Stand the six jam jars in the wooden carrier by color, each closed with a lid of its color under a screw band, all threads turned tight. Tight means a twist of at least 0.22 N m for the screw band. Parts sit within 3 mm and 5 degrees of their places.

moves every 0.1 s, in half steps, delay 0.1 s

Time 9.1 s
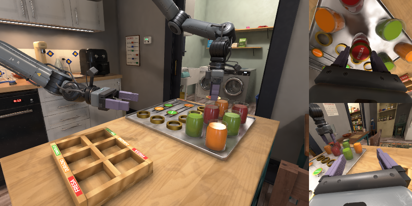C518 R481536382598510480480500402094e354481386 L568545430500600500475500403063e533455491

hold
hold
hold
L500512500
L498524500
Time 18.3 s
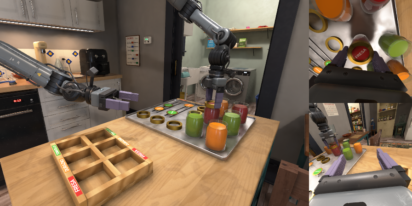C518 R481536382598510480480500402094e354481385 L568554430500600500495500400072e546441485

L498506501498604500500
L498506501498606500500
L498506501500606500500
L498506501500604500500
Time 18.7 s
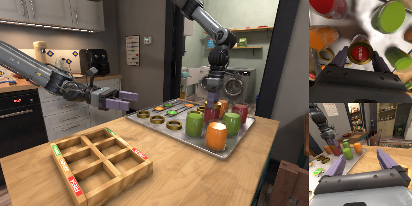C518 R481536382598510480480500402094e354481385 L569554430500600500425500434072e548438484

L498506501500604500500
L498506501500602500500
L498506501500588500500
L498506501500572500500
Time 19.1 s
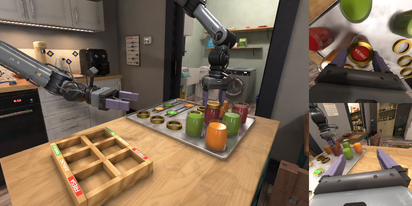C518 R481536382598510480480500402094e354481385 L569554430500600499400500504072e550435483

L498506501500550500500
L498506501500530500500
L498506501500514500500
hold
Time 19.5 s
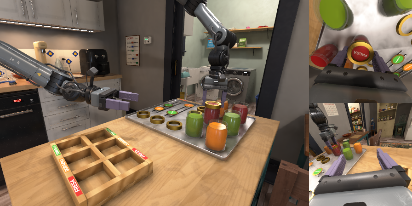C518 R481536382598510480480500402094e354481385 L569554430500600499407500536072e550435482

hold
L496482501
L494456500500498500500
L492426492500478500500
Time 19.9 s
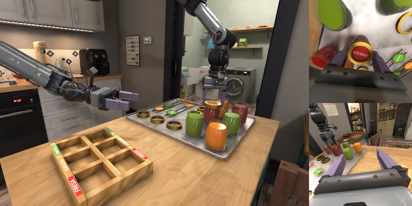C518 R480536382598510480480500402094e354481385 L568552430500600500407500537072e551432484

L482410483500454500500
L461408467500434500500
L443420457500420500500
L431436447500414502500
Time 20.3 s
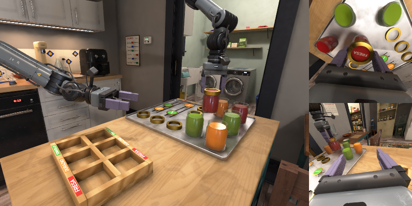C518 R481536382598510480480500402094e354481385 L561533425501600500400501498072e553425487

L424452442500412502500
L419464438500412500500
L415472435500412500500e499534446
L415480435500412502500e505520431
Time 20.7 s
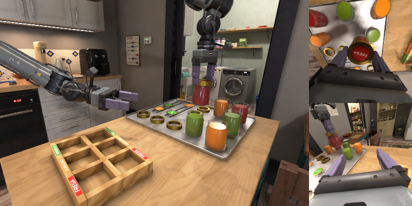C518 R481536382598510480480500402094e354481385 L544523412500600500423500436072e553431478

L415486435500412502500e506510419
L413490437500412500500e503506408
R502500499 L413494437500412500500e498502401
R519500497 L413498435500412502500e493496395
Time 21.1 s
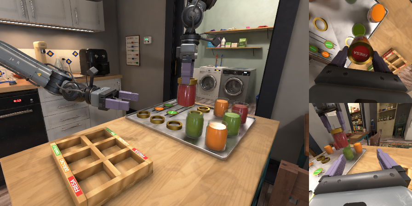C518 R481536382598510480480500402094e354481385 L524521397500600500480500402072e553433458

R539500491 L417500436500410502500e488488392
R561498487 L422502441500410500500e481486394
R572500485 L431504447500414500500e477480401
R572500485 L446504460500430500500e479478420
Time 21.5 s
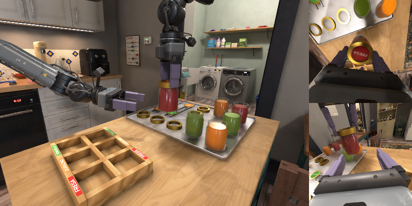C518 R491536380598510480480500402094e365483386 L506522384500600500546500411072e550430435

R561498487 L464502472500450500500e483480444
R545498493 L481500487500474502500e491486471
R528500495500500502466
R515500498
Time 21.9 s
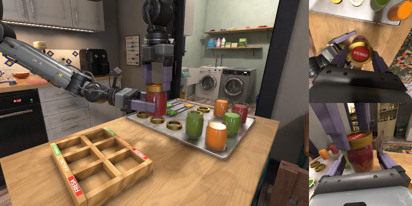C518 R503535378598510480480500402094e374483386 L500523379500600500571500430072e548427427

hold
hold
hold
hold
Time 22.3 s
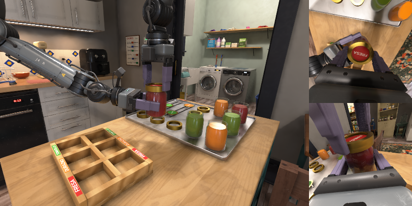C518 R504535378597510480480500402071e375483386 L500523379500600500571500430072e548427427

hold
hold
L499498498500544500500
L499498498500590500500
L500498498498604500500
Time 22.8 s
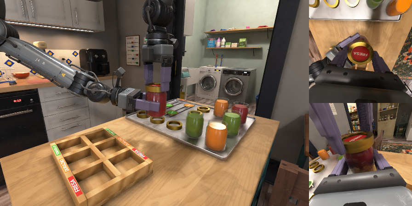C518 R504535378597510480480500402071e375483386 L499523379500600500544500410072e547426426

L500498500498606500500e501478488
L500498500498606500500
L500496498500606500500
L500498498500606500500
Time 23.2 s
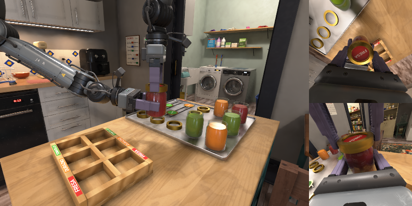C518 R504535378597510480480500402071e375483386 L500523379500600500465500406072e548422424

L500498498500606500500e500476485
L500498500500606500500
L500496500498606500500
L500498500500606500500e497478487
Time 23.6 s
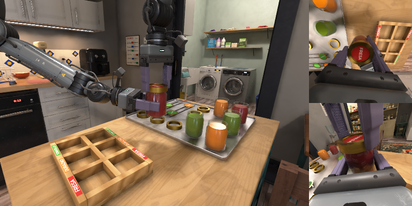C518 R504535378597510480480500402071e375483386 L500523379500600500408500462072e548417421

L500498498500606500500
L500498498500606500500e494474482
L500498498500600500500
L500496498500574500500
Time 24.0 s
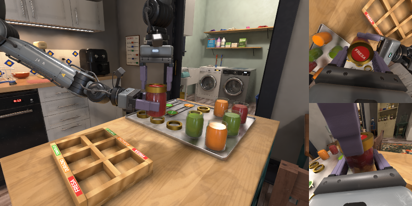C518 R504535378597510480479501402071e375483386 L500524379500600500408500539072e547412418

L500496500500546500500
L500498500500532500500
L500498498500526500500
L500496500500520500500
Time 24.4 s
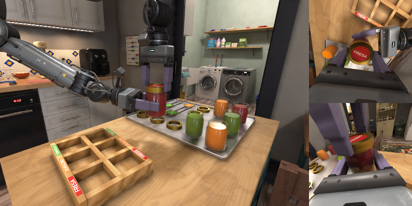C518 R504535377597510477476500403071e375483388 L500524379500600500420500560072e546411417

R500500500500496500500 L500498500500496500500
hold
hold
hold
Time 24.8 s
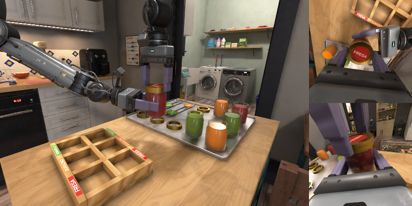C518 R504535377597510478478500402071e375483387 L499524378500600500419500559072e546411417

hold
L500496500500510500500
R500500498500502500523 L500496500500518498500
R501500502 L501498502500518498500
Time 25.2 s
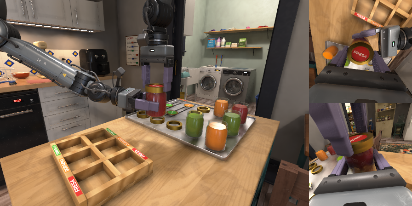C518 R504535377596510475475500403071e375483388 L500524378500600500421500562072e546411417

R501500502500494500500
L502498500500510500500
hold
L500496498500504500500
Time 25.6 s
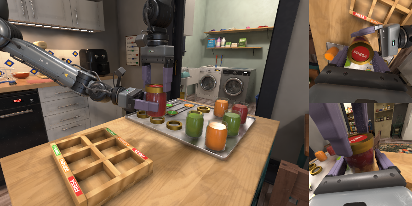C518 R504535378597510476476500403094e375483388 L500524379500600500425500566072e546411417

R496500499
R476500506500496500500
R451500513500494500500 L497498497500496500500
R426502516 L485498484500476500500
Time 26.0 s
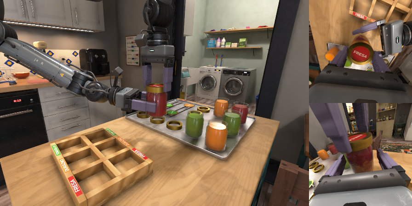C518 R498535379597510479479500402094e369483386 L500524379500600500424500566072e546411417

R411500519 L473500468500454500500
R402500521 L457506450500434500500
R402500521 L446514437500420500500
R404500521 L440516429498414500500
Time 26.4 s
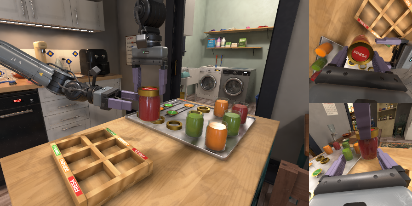C518 R477535383597511480480500402094e351480385 L491526368500600500403500523072e538418409

R406500520 L438518429498414500500
R413500519 L438520427500412500500
R421500517 L438522427500412500500
R439500513 L440522427498414500500
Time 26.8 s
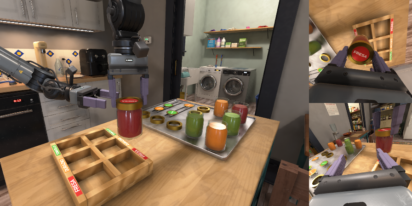C518 R457535387597511480480500402094e336476385 L477531352500600500410500457072e522428398

R458500510 L442522428498414500500
R481498503 L447520433500412500500
L451516440500416500500
R500500500 L462512453498432500500
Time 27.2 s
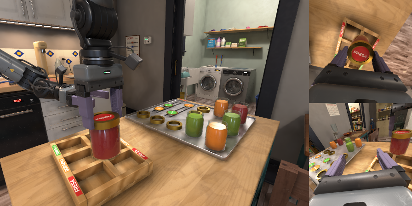C518 R452535389597510480480500402094e332474386 L465536337500600501456501410072e502436391

L473508468498452500500
L488504483500474500500
hold
hold
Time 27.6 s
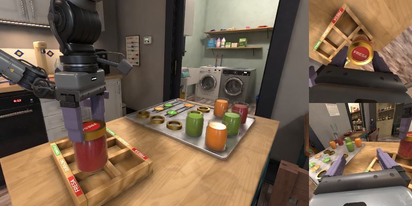C518 R451535389597510480480500402094e332474386 L461538332500600500478500402072e495438390

hold
R500500498
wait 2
R500500498 L500496498
hold
L500496498
hold
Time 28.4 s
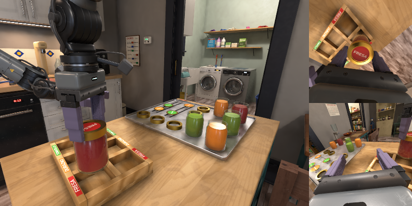C518 R452535388597510480480500402094e332474385 L461538332500600500478500403072e495438390

hold
L500518500
L498540500
L496554501
L498554500
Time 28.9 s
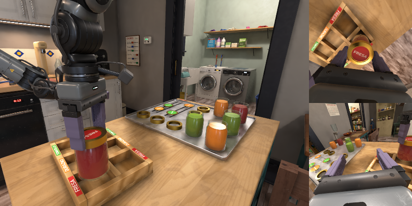C518 R451535388597510480480500402094e332474385 L461546332500600500478500403072e489441390

L500540500
L500524498
L500510498
hold
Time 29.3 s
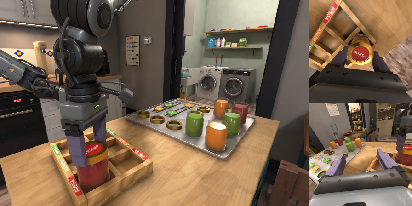C518 R451535388597510480480500402094e332474385 L461553332500600500478500403072e482444391

hold
L500500498
L499506498500500500510
hold
L498502500
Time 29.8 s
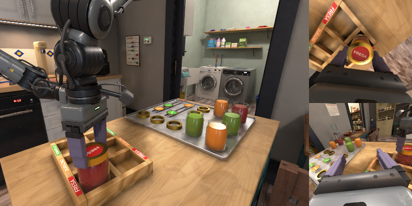C518 R452535388597510480480500402094e332474386 L461553332500600500478500403072e480444391

hold
hold
hold
L502498500
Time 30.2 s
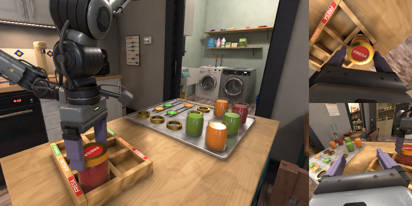C518 R452535388597510480480500402094e332474386 L461553332500600500478500403082e480444391

L500484500
L500468500
L507462506
L514468520500500500494
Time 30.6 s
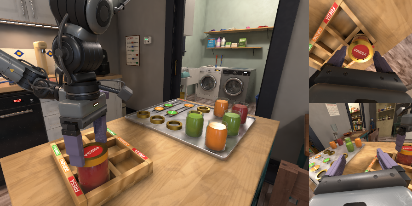C518 R451535388597510480480500402094e332474385 L461549332500600500478500403082e488442391

L531482549500508500500e592494519
L544498577500516500500
L555508592502522500500
L555508594502526500500
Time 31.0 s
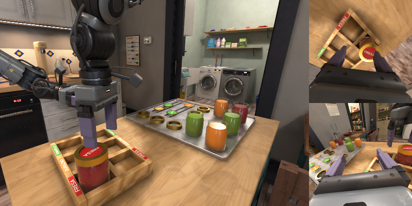C518 R452535388597510480480500402094e332474385 L469546345500600500470500405076e511442398

L553508592500528500500
L553510592500528502500
L555512592501528502500
L557512593502528500500
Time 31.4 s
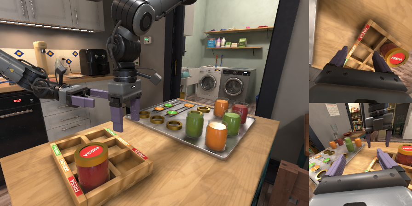C518 R452535388597510480480500402094e332474385 L481548366500600500450500413076e529441412

L555510592500528500500e561482559
L555510592500528500500
L555512592500528500500
L555514594500528500500
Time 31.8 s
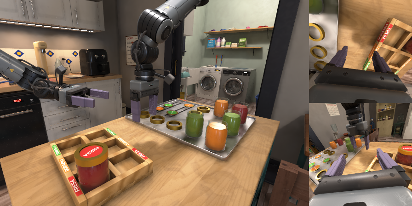C518 R452535388597510480480500402094e332474385 L493550387500600500433500426076e543437427

L555512592500528500500
L555512592500528500500
L558512591500528500500e536472571
L555514592500528500500e529478582
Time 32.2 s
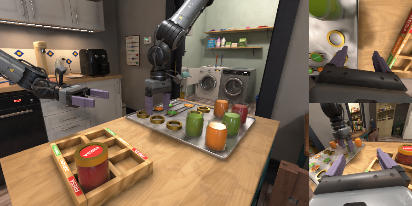C518 R452535388597510480480500402094e332474385 L505553408500600500418500443076e552432444

L555512592500528500500e524484595
L555514594502528500500e516486599
L557514593500528500500e511482596
L556514590500528500500e506480592
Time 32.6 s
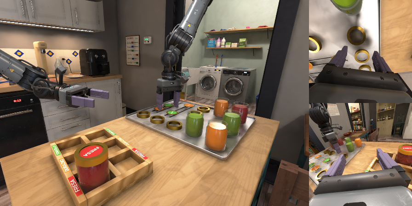C518 R452535388597510480480500402094e332474385 L518556429500600500408500461076e555428465

L555514592500530500500e499480584
L555514592500530500500e498476574
L557514593500528500500e493480568
L556514590500528500500
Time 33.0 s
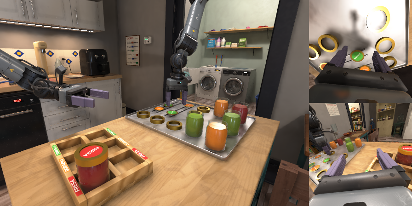C518 R452535388597510480480500402094e332474385 L530559449500600500401500483076e555424482

L555516592498528500500
L556518590498528500500
L555518592500528500500
L554518590500528500500
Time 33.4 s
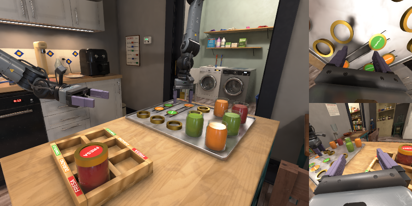C518 R452535388597510480480500402094e332474385 L543563470500600500400500505076e553420490

L551518583500528500500e490504524
L545518575500528498500e488510522
L533518558500522498500e494512507
L522516536500516500500
